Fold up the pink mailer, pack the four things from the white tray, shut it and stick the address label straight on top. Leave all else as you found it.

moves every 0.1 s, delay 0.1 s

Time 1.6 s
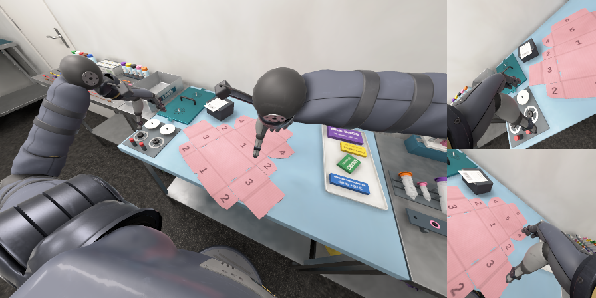C550 R530578325500600500546500589096t515488623i521606624m504606625r487607622l472604602e595525276 L435586361500600500454500411096t515512623i521394624m504394625r487393622l472396602e383585290 E528550

hold
R500497500 L500497500
R500491500e500491500 L500491500e500491500
R500483500e500483500 L500483500e500483499
R500477499e500478500 L500477499e500478500
R500475499e500477499 L500474499e500477502
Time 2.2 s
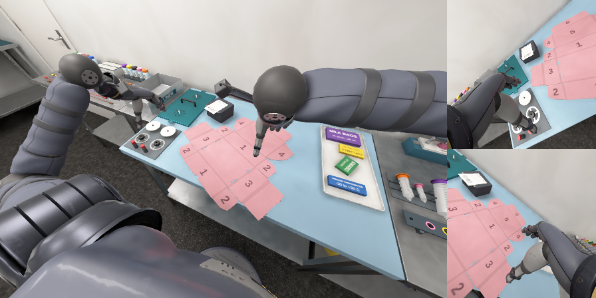C550 R530577325500600500546500589096t515488623i521606624m504606625r487607622l472604602e595526276 L435586361500600500454500411096t515512623i521394624m504394625r487393622l472396602e383586290 E528550

R500475500e500477499 L501475500e500477502
R501478500e500478500 L500478500e500478500
R501478500e500478500 L500479500e500478500
R500479500e500479500 L500479500e500479500
R500482500e500481501 L500482499e500481499
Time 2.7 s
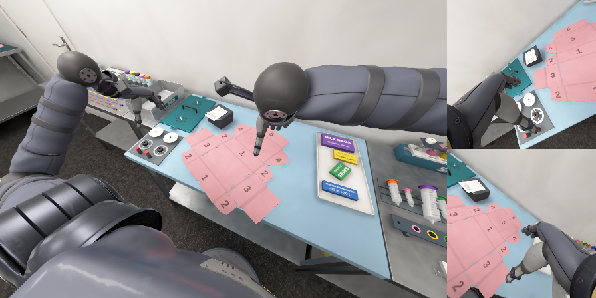C550 R530576325500600500546500589096t515488623i521606624m504606625r487607622l472604602e595526276 L435585361500600500454500411096t515512623i521394624m504394625r487393622l472396602e383585291 E528550

R500489500e500485501 L500488499e500485497
Le500493497
hold
R500500500
hold
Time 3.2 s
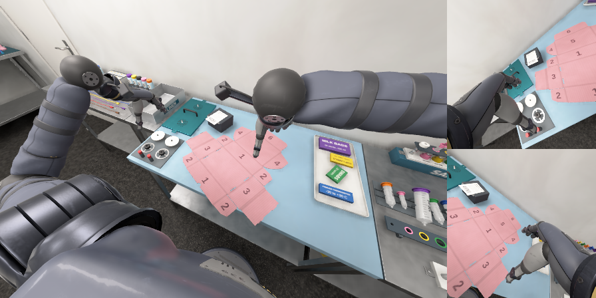C550 R530578325500600500546500589096t515488623i521606624m504606625r487607622l472604602e595525277 L435587361500600500454500411096t515512623i521394624m504394625r487393622l472396602e383585290 E528550

hold
B500500498
B499500488
B497500472
R502499499 L502499500 B494500455
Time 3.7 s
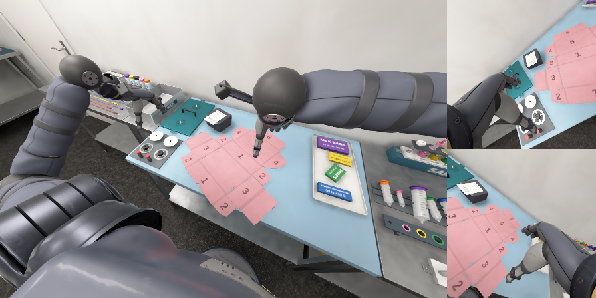C550 R530578325500600500546500589096t515488623i521606624m504606625r487607622l472604602e595525277 L435587361500600500454500411096t515512623i521394624m504394625r487393622l472396602e383585288 E528550

L503499500 B493500443
L503499499 B492500434
L502499499 B492501430
B492501430
R500500500 B492500435
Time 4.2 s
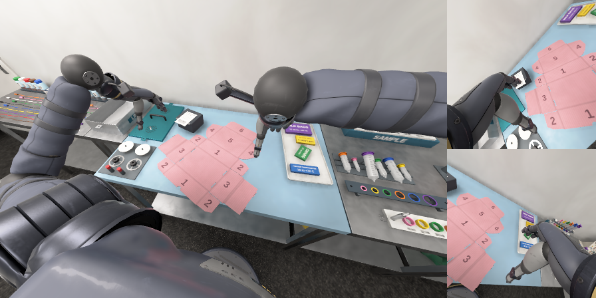C550 R530577325500600500546500589096t515488623i521606624m504606625r487607622l472604602e593525279 L436586361500600500454500411096t515512623i521394624m504394625r487393622l472396602e381585287 E528550

B493500443
B495500454
L499500500 B497500469
R499500501 B498500486
R497500501 L497500500 B493500498
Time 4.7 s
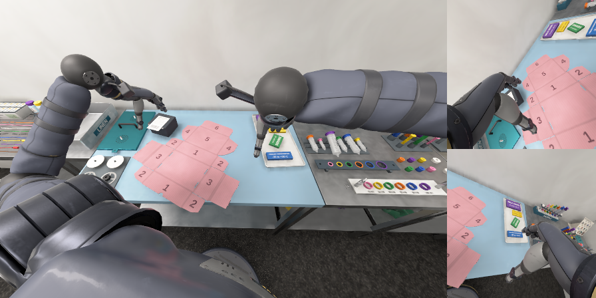C550 R530577325500600500546500589096t515488623i521606624m504606625r487607622l472604602e594525277 L436586361500600500454500411096t515512623i521394624m504394625r487393622l472396602e382584290 E528550

B481500505
B465500507
B453500509
B445500510
B443499511
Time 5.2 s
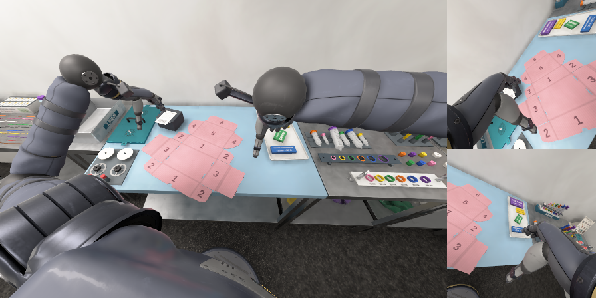C550 R529578325500600500546500589096t515488623i521606624m504606625r487607622l472604602e596525278 L435586361500600500454500411096t515512623i521394624m504394625r487393622l472396602e385585292 E528550

B446500510
B455500507
B467500505
L503501503 B482500504
B495500505
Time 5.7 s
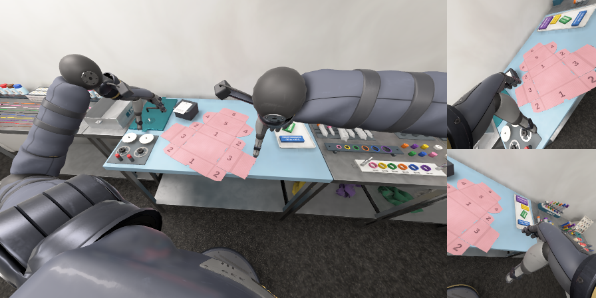C550 R530577325500600500546499589096t515488623i521606624m504606625r487607622l472604602e596525278 L436586361500600500454500411096t515512623i521394624m504394625r487393622l472396602e385585292 E528550

B502500514
B504500528
L498501501 B504500541
R496499498 B505500553
L496499497 B505500563
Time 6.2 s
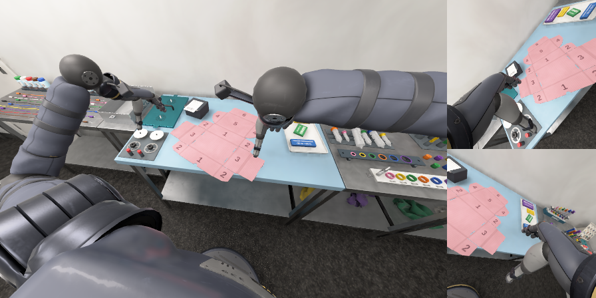C550 R529578325500600500546500589096t515488623i521606624m504606625r487607622l472604602e594525276 L435586361500600500454500411096t515512623i521394624m504394625r487393622l472396602e382585289 E528550

B506500570
B506500574
L501500500 B506500576
B506500575
B506500570
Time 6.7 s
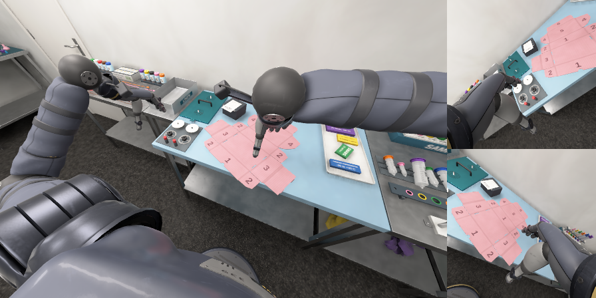C550 R529578325500600500546500589096t515488623i521606624m504606625r487607622l472604602e595525273 L435586360500600500454500411096t515512623i521394624m504394625r487393622l472396602e385585292 E528550

B506500563
B505500554
B504500543
L502499500 B502500530
B501500516
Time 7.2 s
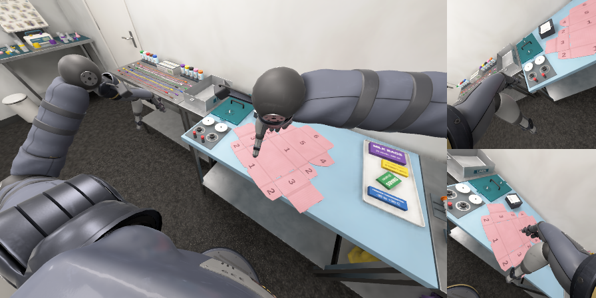C550 R529578325500600500546500589096t515488623i521606624m504606625r487607622l472604602e595525275 L435586360500600500454500411096t515512623i521394624m504394625r487393622l472396602e384585290 E528550

R502499499 L502499500
hold
R502500500 L502500500
hold
hold
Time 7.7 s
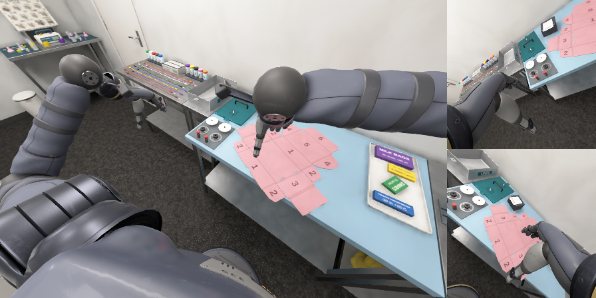C550 R530577325500600500546500589096t515488623i521606624m504606625r487607622l472604602e594525276 L435586361500600500454500411096t515512623i521394624m504394625r487393622l472396602e383585290 E528550

hold
E492500
E469500
E435499
E402499
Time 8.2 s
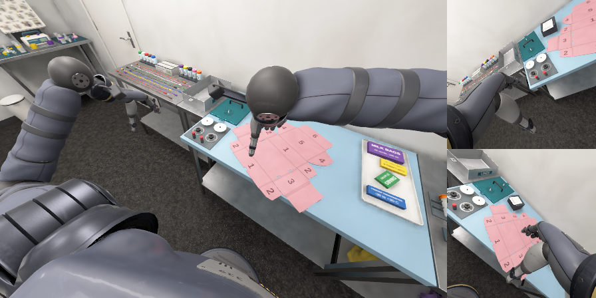C550 R523577327500600500540500592096t515488623i521606624m504606625r487607622l472604602e591525283 L427586356500600500460500409096t515512623i521394624m504394625r487393622l472396602e380585282 E524550

E379499
E372499
E383499
E409499
E445499
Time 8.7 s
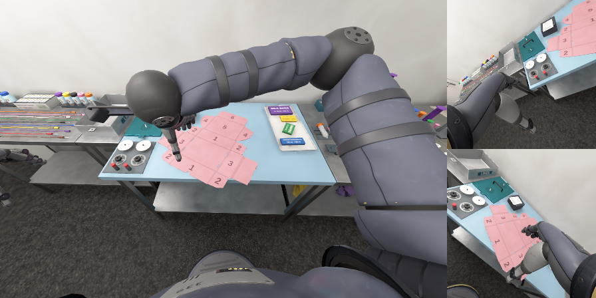C550 R464578322500600500480500598096t515488623i521606624m504606625r487607622l472604602e546525325 L369586290500600500520500402096t515512623i521394624m504394625r487393622l472396602e373585203 E489550

hold
hold
hold
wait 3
Lt501500500i500499500
Lt520488503i501493497m500496500r500499500
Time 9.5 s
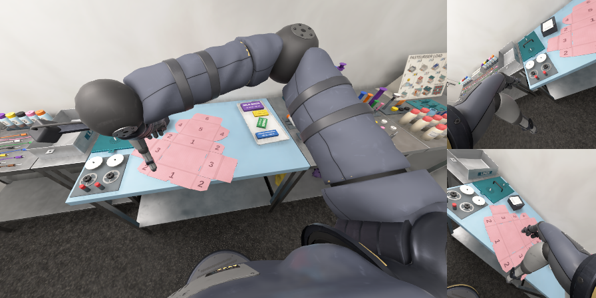C550 R452578316500600500467500594096t515488623i521606624m504606625r487607622l472604602e532525330 L362587272500600500533500406096t515512623i521394624m504394625r487393622l472396602e378585185 E481550

Lt550458495i502483492m500486497r499491497l499498499
Lt559429477i504468479m500466488r498484494l495492495
Lt535411458i505470478m500466485r496471483l491486489
Lt495421455m500471482l490485486
Lt478451472r498485489l493490490
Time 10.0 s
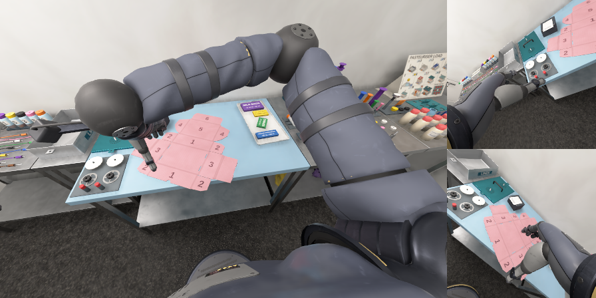C550 R452578316500600500467500594096t515488623i521606624m504606625r487607622l472604602e532525330 L362587272500600500533500406054t581431594i525364606m504359613r485370611l465386595e378585185 E481550

Li501495495m501492492r498490491
Lt489494498r499493493l498497496
Rt501500500i500501500 Lt495497499i500497496l499498497
Rt520512503i501507497m500504500r500501500 Lt498499500i500497496m500499499l500498497
Rt550542495i502517492m500514497r499509497l499502499 Li500498497
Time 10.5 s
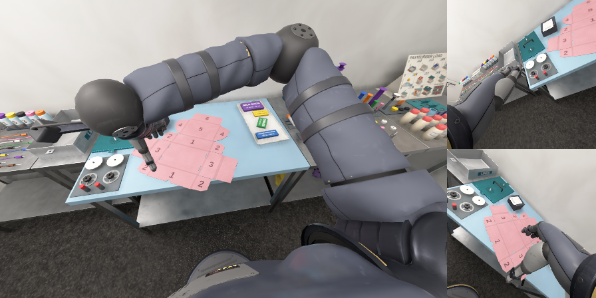C550 R452578316500600500467500594096t516488623i521606624m504606625r487607622l472604602e532525330 L362586272500600500533500406029t556396575i527358599m505347603r482356598l460379588e378585185 E481550

Rt559571477i504532479m500534488r498516493l495508495 Lt500500499i500499499
Rt535589458i505530478m500534485r496530483l491514489 Lt500500499
Rt495579455m501528482r496523485l490515486
Rt478549471r497520484l493510490
Rt480521489i501505495m500509492r499510490
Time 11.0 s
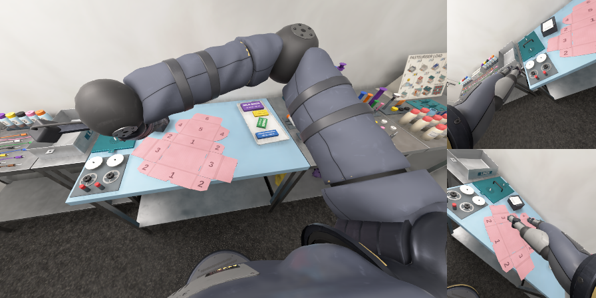C550 R452578316500600500467500594044t578582586i526637604m504645611r484635607l464617593e532525330 L362587272500600500533500406030t555396574i527356597m505347602r482355598l461379588e378585185 E481550

Rt489506498l498503496
Rt495502499i500503496m500502498l499502497
R500501499499500500500i500503496m500501499l500502497
R499503496497500501500i500502497m500502497
R498505493493501501500m500502498 Ll499498497
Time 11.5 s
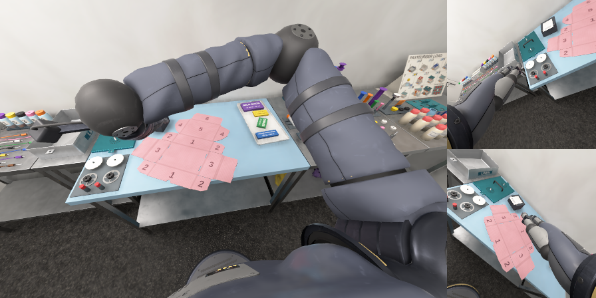C550 R452578316500600499467501594029t555604574i527643597m504653603r483645598l461621588e532525330 L362587272500600500533500406030t556396574i527356597m505347602r482355598l461379588e378585185 E481550

R496507489489501502500m500502497
R495509485486502503500e500510503
R494510482483503503500m500501499e501512504
R493509477479503503500m500499501e501517505
R491507473475504504500e500521505
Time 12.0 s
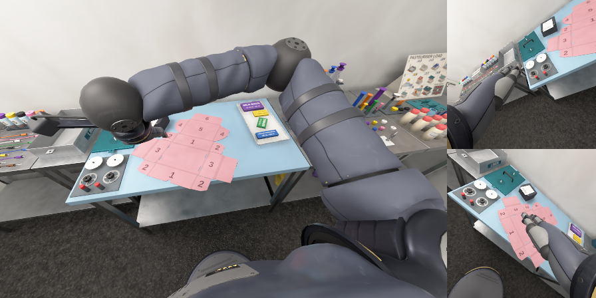C550 R449582307495597474470523592031t555604574i527644596m504655600r483645597l461621588e532531332 L362587272500600500533500406030t556396574i527356597m505347602r482355598l461379588e378585185 E481550

R489505470471505505500m500499501e501524505
R488501468468506505500e501528505
R487495467465508505500e501528504
R485489468462509506500e504532504
R484481471459511506500l499502497e504534503
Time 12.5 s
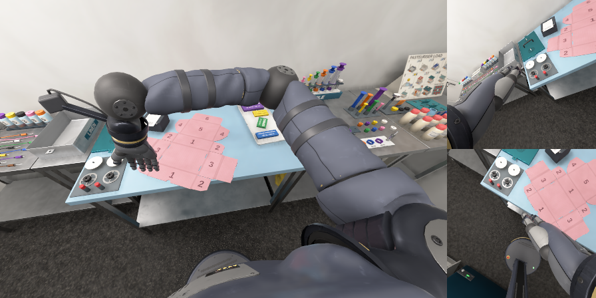C550 R442581288482566427475569568030t555604574i527644596m504654602r483645597l461621588e532544334 L362586272500600500533500406030t556396574i527356597m505347602r482355598l461379588e378585185 E481550

R483473476455512505500e505539501
R483466483452513504500e505541499
R483460492449514504500e507543497
R485456502447514504500e509547494
R488455515445514504500e510551490
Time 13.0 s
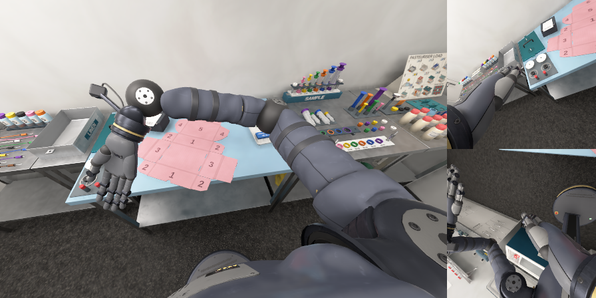C550 R432561278458486410476597496030t555604574i527644596m504654602r483645597l461621588e535564334 L362587272500600500533500406030t556396574i527356597m505347602r482355598l461379588e378585185 E481550

R493459529443514504500e512553486
R497468544443515503500e515554482
R499481555444515500500e515553478
R501499558447513499500e513552473
R502519552452510498500e511551467
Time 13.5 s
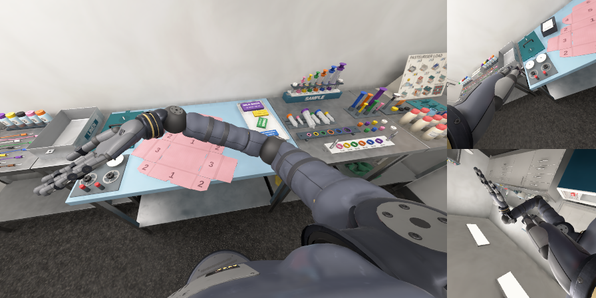C550 R428542302443421478461550422030t555604574i527644596m504654602r483645597l461621588e541591327 L362586272500600500533500406030t556396574i527356597m505347602r482355598l460379588e378585185 E481550

R502535539457508497500e509550462
R502546527461507497500e508548457
R502552520464506497500e507544453
R503557516465505496500e507539450
R505562511465505495500e508535448
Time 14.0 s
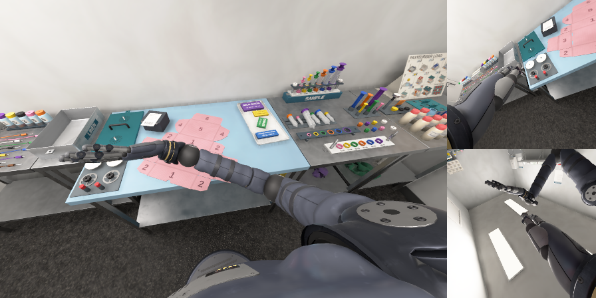C550 R429564323439434544451487414030t555604574i527644596m504654602r483645597l460621588e546616306 L362586272500600500533500406030t556396574i527356597m505347602r482355598l460379588e378585185 E481550

R507566507465506495500e510531446
R509569504466506494500
R515574508464507492500
R530581523458510490500
R548585540453513488500
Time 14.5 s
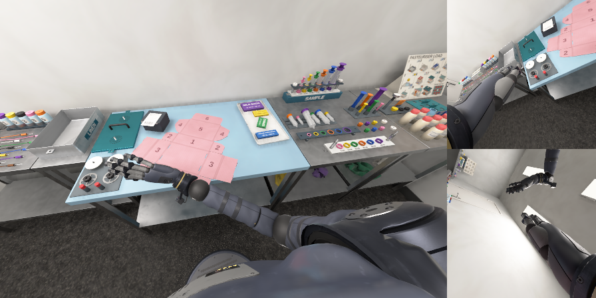C550 R435604329442485580438445445030t555604574i527644596m504654602r483645597l460621588e552631278 L362586272500600500533500406030t556396574i527356597m505347602r482355598l460379588e378585185 E481550

R563581548454514488500
R571572543457513490500
R574563532460512492500e525499479
R573553520464511494500e520498478
R568543509468510496500e517497479
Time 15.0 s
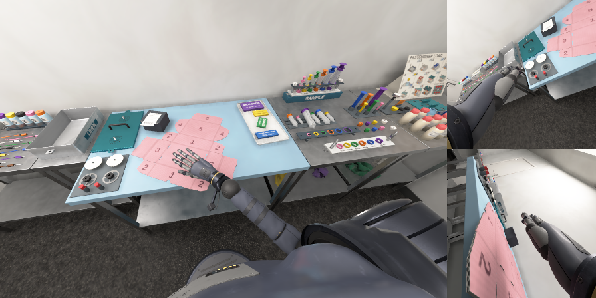C550 R471647349464560571421439512030t555604574i527644596m504654602r483645597l460621588e565633261 L362586272500600500533500406030t556396574i527356597m505347602r482355598l460379587e378585185 E481550

R563532503472508497500e514497482
R556522499477506498500e511498484
R549513496481504499500e509498486
R542507493484502500500e507498487 Ll500498497
R536502491488500500500e505498489
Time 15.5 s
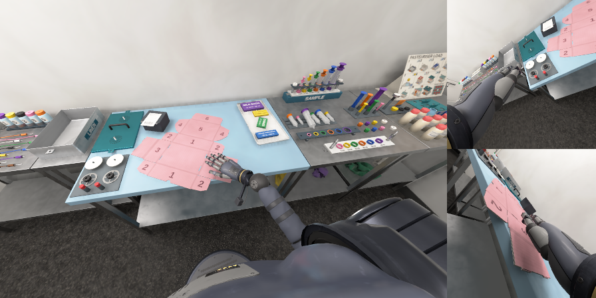C550 R502661348473587541423455545030t555604574i527644596m504654602r483645597l460621588e574632252 L362586272500600500533500406030t556396574i527356597m505347602r482355598l460379587e378585185 E481550

R531499490490499501500e505498490
R527498490491499501500e504497492
R523496491493498501500e504498493
R519496492495498501500e504498494
R516496493496498501500e503499495
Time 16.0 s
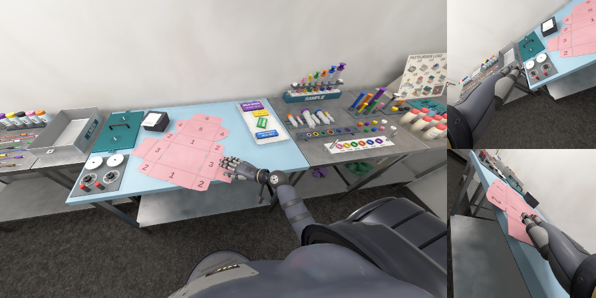C550 R517661342470592525422461550030t555604574i527644596m504654602r483645597l460621587e577630246 L362586272500600500533500406030t556396574i527356597m505347602r482355598l461379587e378585185 E481550

R512497494496499501500e503499496
R508498495497499501500e502499497
R505498497e501499498
Rl500502497
hold
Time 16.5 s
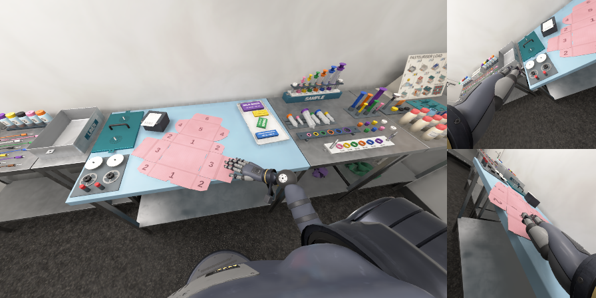C550 R522659339468593520422462550030t555604574i527644596m504654602r483645597l460621587e578630244 L362586272500600500533500406030t556396574i527356597m505347602r482355598l461379587e378585185 E481550

hold
L510511516502505500500
L521523532504510500500
L525528538505511499500
L525528538506511499500
L525528538506512499500
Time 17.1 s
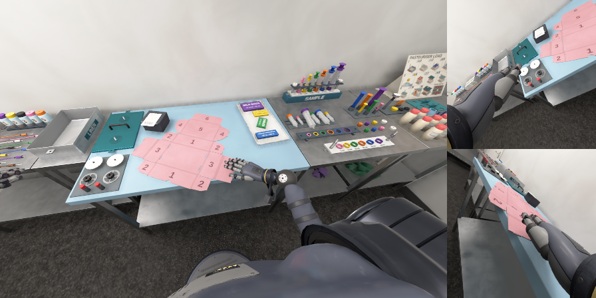C550 R522659339468593520422463550030t555604574i527644596m504654602r483645597l461621587e578630244 L369594283501600504522504403030t556396574i527356597m505347602r482355598l461379587e377585187 E481550

L525527538506512499500
L524527538506511499500
L524528538506511500500
L524528539506512500500
L525528539506512499500e506531532
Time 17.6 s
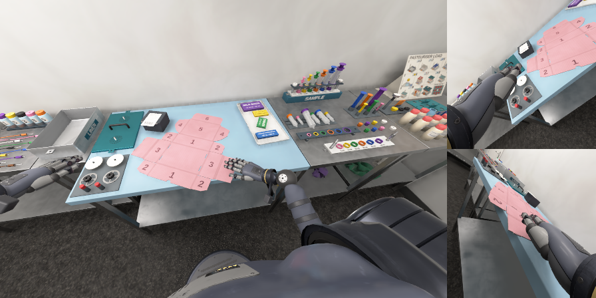C550 R522659339469593520422463550030t555604574i527644596m504654602r483645597l461621587e578630244 L382609303504599513501513401030t556396574i527356597m505347602r482355598l461378587e373582195 E481550

L525528539506511499500
L525528539506511499500
R501500500 L525527538506512499500
L525528538506512499500
L525528538506511500500l499498497
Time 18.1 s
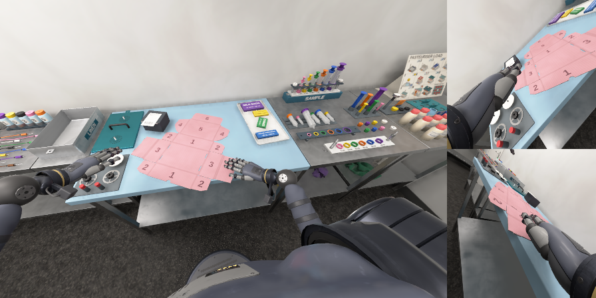C550 R522659339469593520422463550030t555604574i527644596m504654602r483645597l461621587e578630244 L395624324509597521480523405030t556396574i527356597m505347602r482355598l461378587e378598214 E481550

L524527538506511500500
L524527538506511499500
L524528538505511499500
L524528537505512500500
L522529535506511500500
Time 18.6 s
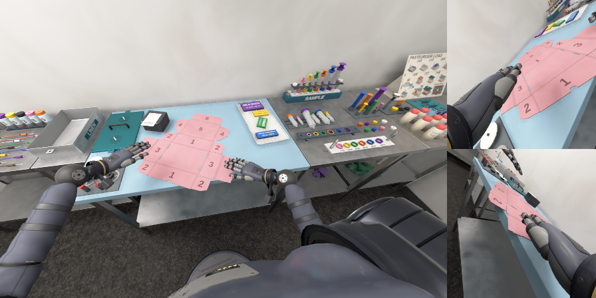C550 R522659339469593520422463550030t555604574i527644596m504654602r483645597l461622587e578630244 L409639345516595528461532414030t556396574i527356597m505347602r482355598l460379587e389609233 E481550

L517533527505508500500
L512537517503505500500
L505539508
L501537502
Rl499502497 L500523500
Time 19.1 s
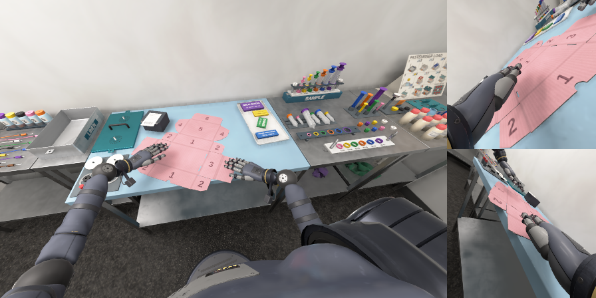C550 R522659339469593520422463550030t555604574i527644596m504654602r483645597l461622587e578630244 L417657358520593531450537422030t556396574i527356597m505347602r482355598l460379587e401614247 E481550

L500508500
hold
hold
hold
R500510500 L500508499
R501520500 L501515499
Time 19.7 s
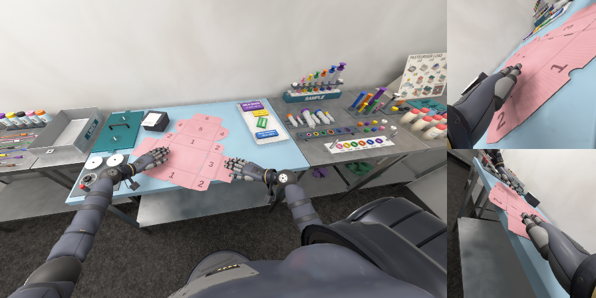C550 R522659339468593520422463550030t555604574i527644596m504654602r483645597l460621587e578630244 L417663358520593532450538422030t556396574i527356597m505347602r482355598l460378587e403615248 E481550

R501524500 L501516499
R501522500 L500513499
R500517500 L500511499
R501513500500499500500 L501509500
R503508501 L502507498
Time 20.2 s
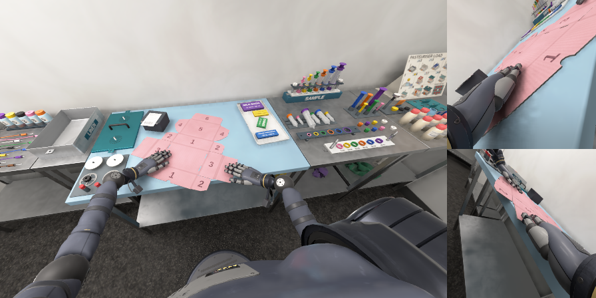C550 R522670339468593520422462550030t555604574i527644596m504654601r483645597l460621587e577630244 L417670357520592532450538422031t556396574i527356597m504346601r482355597l460378587e406617249 E481550

R506505502499498499500i500499502m500499501l500501498 L505506495499499501500i500501501r500501500l500499498
R511504503499497499500i500498503m500498502r499498502 L509505490498497501500r500501501
R517504504499496499500m500497503 L514505485498496501500m501503503l500499498
R522504505498494499500i499497503m500496504r499497503l499501498e512496512 L519505481498495501500i501502502l500499498
R526504506498493498500i499497503m500496505 L522505478498494501500m501504504r501502503l500499498
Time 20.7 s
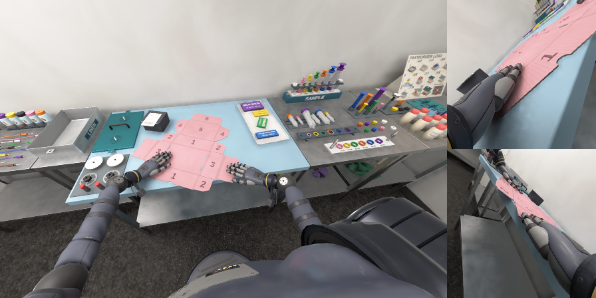C550 R526671341466592520420461545032t555604574i527645595m505656599r483646596l461622586e581629247 L421671354519592534454539420032t556396574i526355595m504344599r482354595l460378586e407619244 E481550

R528504508498492498500m500497504r499497503l499501497 L525505475498493501500m501504505r501503503l500499497
R529504509498491499500i499497504r499497504l499501497 L528505473498492500500i501503503l500499497
R530504509498491499500i499496504m500495506l499501496 L531505472498491500500m502504505l500499497
R531504510498491498500 L532505471498491500500i501503504m502505506r501503504l500499496
R530504510498490498500m500495506l499501497 L533505471497491501500l500498495
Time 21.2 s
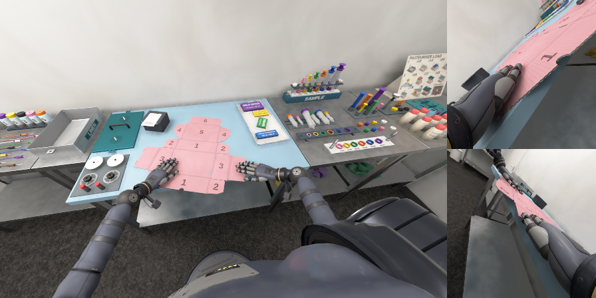C550 R540671345463592515414460532031t555604574i527645595m504655600r482646596l460623586e589626256 L433671342514592537467539414031t556396574i527356595m504345600r482354596l460378586e411626227 E481550

R528504510498490498500i500496504m500494506l500500501 L532504472497491501500i501503504m502505506
R526504510498491498500i500496505l500501501 L531505472497491501500i501504504l500500501
R525504510498491497500i500497504m500494506l501499502 L530505473497491501500i501503503m502506506r501503504e545508471
R523504509498491497500 L528505476497492501500i501503503m502505506l500500502e535503475
R520504509498492497500i500496505m500494507 L526505479497493500500m502506506r501502503l500501501e528500478
